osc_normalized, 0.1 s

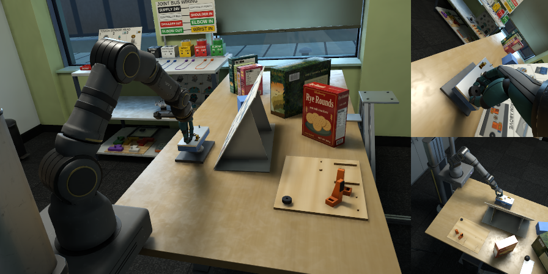R 572 -64 94, -3 0 -100, 100 9 -3, 18, tips 11 23 104, 20 55 105, 5 53 105. Base. Camera -431 -480 586, 86 30 -41, 29 -95 -9

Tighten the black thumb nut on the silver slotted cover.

[0.001, 0.007, 0.000, 0.000, 0.000, -0.236, 0.91, 0.000, 0.000, 0.000, 0.000, 0.000, 0.000, 0.000, 0.000, 0.000, 0.000, 0.000, 0.000]
